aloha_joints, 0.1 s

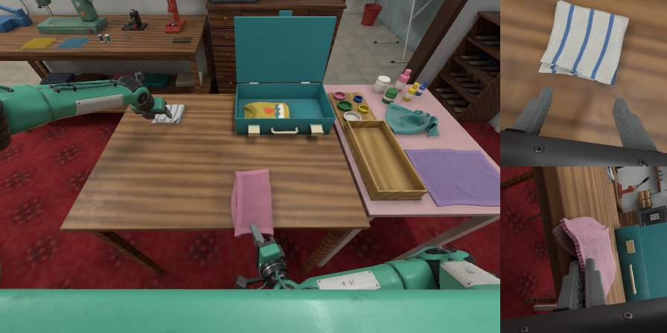R joints 29 33 -101 124 -52 -78 5, 375 -11 14, 90 35 -26, 28 0 96, 5. L joints 90 37 -118 62 86 -38 34, 834 370 75, 51 1 -86, 1 -100 0, 71. Torso joints 630. Base. Head 0 52. Camera 130 1 634, 62 0 -79, 0 -100 0
[1.579, 0.643, -2.062, 1.078, 1.496, -0.667, 0.599, 0.64, 0.505, 0.570, -1.761, 2.170, -0.914, -1.353, 0.089, 0.04, 0.630, 0.000, 0.000, 0.000, 0.001, 0.901]

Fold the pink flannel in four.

[1.579, 0.644, -2.062, 1.078, 1.496, -0.667, 0.599, 0.64, 0.540, 0.574, -1.718, 2.229, -0.752, -1.357, 0.040, 0.00, 0.630, 0.000, 0.000, 0.000, 0.001, 0.901]
